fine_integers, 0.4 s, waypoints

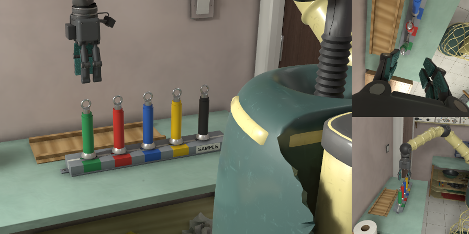R 743 206 295, 1 0 -100, -100 -1 -1, 60. Base. Camera -543 507 709, 85 -37 -38, -39 -92 2
74271,20626,29546,-22328,22047,-68,5982,0,0,0

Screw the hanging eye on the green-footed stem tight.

71532,20706,31353,-22354,22080,-34,5982,6,0,3
